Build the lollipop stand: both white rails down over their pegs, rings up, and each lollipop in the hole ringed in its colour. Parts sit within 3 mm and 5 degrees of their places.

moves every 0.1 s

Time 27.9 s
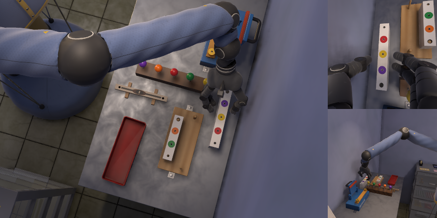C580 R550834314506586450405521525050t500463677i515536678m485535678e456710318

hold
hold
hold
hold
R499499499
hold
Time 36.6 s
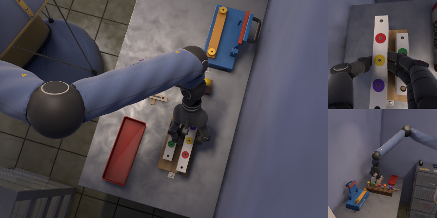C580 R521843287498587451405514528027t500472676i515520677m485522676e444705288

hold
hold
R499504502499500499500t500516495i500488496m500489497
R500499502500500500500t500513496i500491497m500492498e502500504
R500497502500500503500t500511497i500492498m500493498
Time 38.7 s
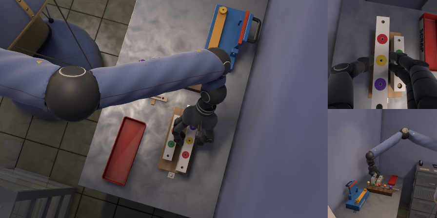C580 R521842286477587457405489528028t500470676i515521678m485522677e450711298

hold
R499498501500500498500t500512496i500490496m500495498
R498498501500500496500t500519493i500485494m500489496
R498498501500500496500t500521492i500483493m500487495
R498499501500500497500t500522492i500482493m500486495
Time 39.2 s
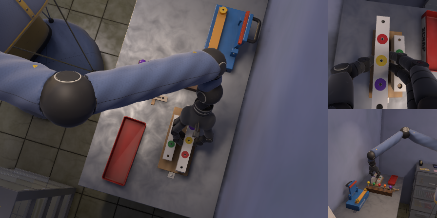C580 R521842287481588457404494528026t500472676i515521678m485521677e448709295

R499501501
R499502501
R500502501
R500502501
R499502502
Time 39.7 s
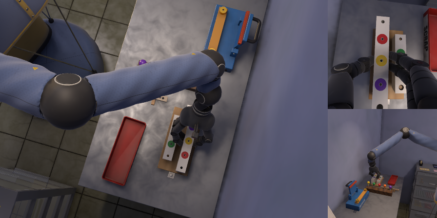C580 R521844286482588457404494529026t500472676i515521678m485521677e448710294

R499501502
hold
hold
R500498501t500511497i500491497m500493498
R500497501t500501500i500499500m500499500
R500497501t500499500i500501500m500501500
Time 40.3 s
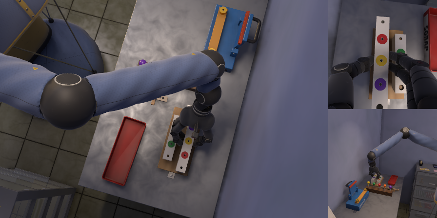C580 R521844286482588457404494528028t500471676i515522678m485521677e448710294

Rt500498500i500503500m500503500
Rt500498500
hold
R499497501t500498500i500502500m500502500
R499493501t500499500i500506500m500505501
R499486502t500501500i500506500m500506501
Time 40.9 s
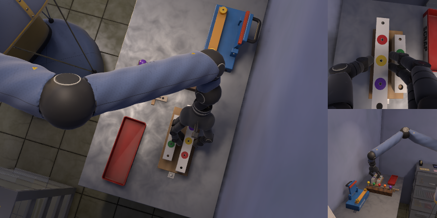C580 R521843286482588457404494528035t500468676i515526678m485525677e448709294

R499476503t500501500
R498469504499501499500
R496473506497505495500i500501500e494482503
R495480509495509490500t500499500m500501500e494479506
R494486512495511488500e494479508
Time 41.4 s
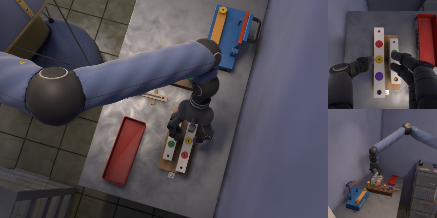C580 R520830289486588454407504535039t500469676i515530678m485530678e444698295

R494489513496511487500e494485503
R493491513496511486500
R493492513497512486500
R493493513498512486500
R493494514498511486500e495489501
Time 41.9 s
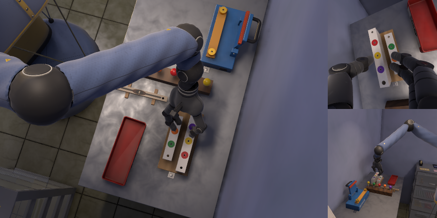C580 R516826295499587450421530554040t500468676i515530678m485530678e439691293

R492495514499510486500e494482508
R492495515500510486500e494487502
R492495515501511486500
R492496514502511485500
R492497513503510485500
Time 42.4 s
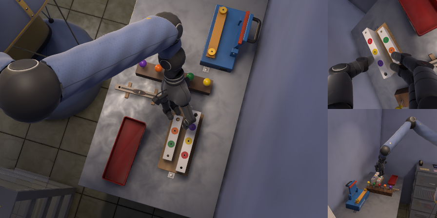C580 R513824303512585449445549568040t500468676i515530678m485530678e435684292

R492496514503510486500
R492496514504510486500
R493497515505510485500
R493498514505510486500
R492498514506510487500e495500491
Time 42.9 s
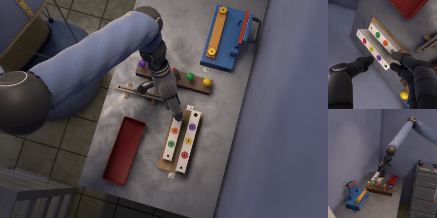C580 R509822310526584452475554580040t500468676i515530678m485530678e432683287

R492497514507510486500
R492497514508509486500
R493498514509509487500
R493498514509509488500
R493498514510509488500
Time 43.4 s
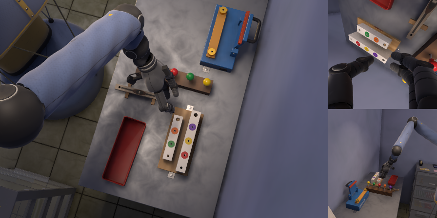C580 R505821317539582458504544590040t500468676i515530678m485530678e429683281

R493498515511509488500e493504486
R492498513511509489500
R492498513512509490500
R493499514513509490500
R494499513513508490500
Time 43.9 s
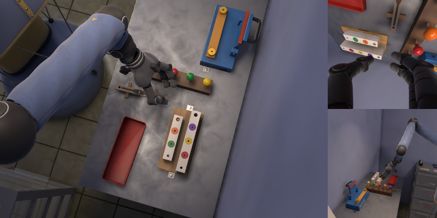C580 R501821325550581469528519594040t500468676i515530678m485530678e425686273

R494499513513508491500
R493499514514508492500e491518474
R493499514514508493500e491522472
R494499512514508493500e490519474
R494499513515508494500
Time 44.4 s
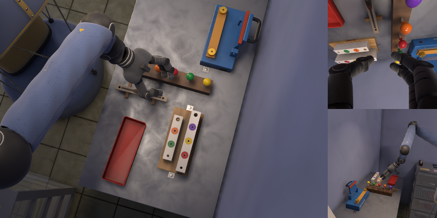C580 R498821331558579481544489589040t500468676i515530678m485530678e421693261

R494499513516508495500
R495500513516508495500
R495501512516508496500
R495500512516507497500
R496500512516507497500e485522475
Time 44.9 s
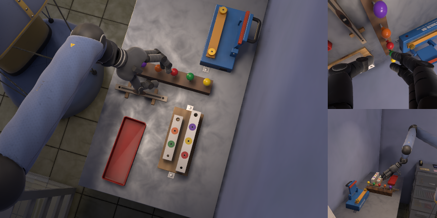C580 R496821338562578496555460573040t500468676i515530678m485530678e415703250

R497501510515506498500e486521479
R498502510513505499500
R500503509510504500500
R501505508507502500500
R504507506
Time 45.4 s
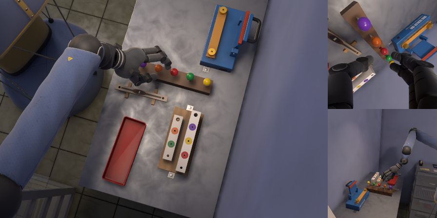C580 R495823343564577506561445557040t500468676i515530678m485530678e411712242

R506508504501500500500
R504505503
hold
hold
hold
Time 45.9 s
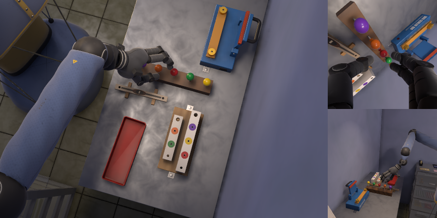C580 R497825344564577507561445557040t500468676i515530678m485530678e412715242

hold
R501499501
R501499502
hold
hold
hold
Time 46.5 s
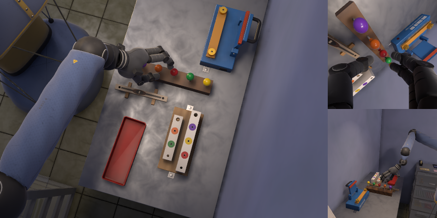C580 R497825344564577507561445557040t500468676i515530678m485530678e412715242

R504503501t500502500i500499500m500499500
R509508501t500505499i500496499m500496499
R512513502t500501500i500499500m500499500
R514516503t500504499i500496499m500496499e507516501
R514515503t500502501i500498501m500498501
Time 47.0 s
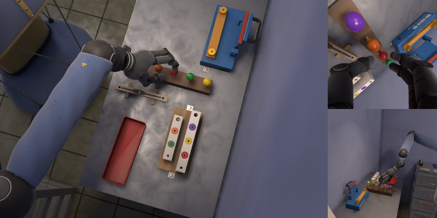C580 R502831344563577507561445557035t500471676i515528678m485528678e415720243

R512513503t500502500i500499500m500499500
R509510502t500501501i500498501m500498501
R506507502t500505500i500495500m500495500
R503503501
Rt500505500i500495500m500495500
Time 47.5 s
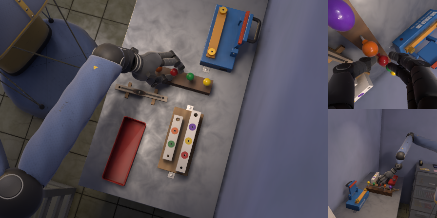C580 R507836344564577507561445557027t500475677i515524678m485524678e418725244

Rt500505500i500495500m500495500
Rt500505500i500495500m500495500
Rt500499500i500499500m500495500
Rt500503499i500497499m500498499
Rt500508497i500494498m500495498
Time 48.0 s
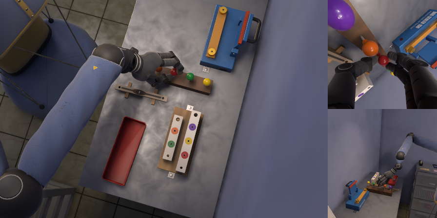C580 R507836344564577507561445557020t500478677i515521679m485519679e418725244

R500496502t500510496i500493497
R500492502m500495498
R499486502t500509497i500493498m500494498
R499483501e496487500
R500481501
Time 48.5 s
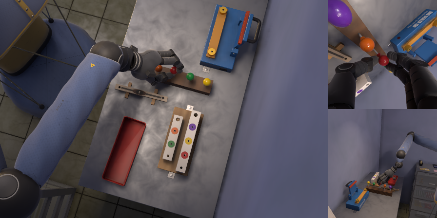C580 R507831344564577507561444557018t500480676i515520678m485519678e417721244

R501482502
R500486501
R500489501
R500494501
hold
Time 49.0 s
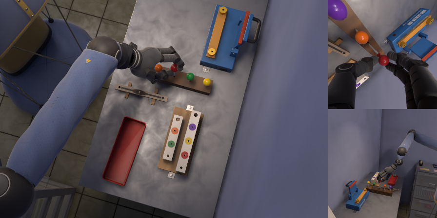C580 R507825344564577507561445557018t500480676i515520678m485519678e416716244

hold
R500492501
R500484499500501500500e493488498
R501477491500502500500
R502474482500504500500
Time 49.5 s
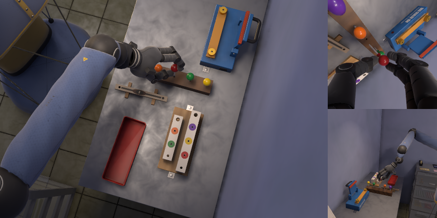C580 R507819342564577506562444556018t500480676i515520678m485519678e413712244

R503475470500506500500
R505478460501507500500e472490482
R506481455501508500500
R506485453500508500500
R506487451500509500500e472500481
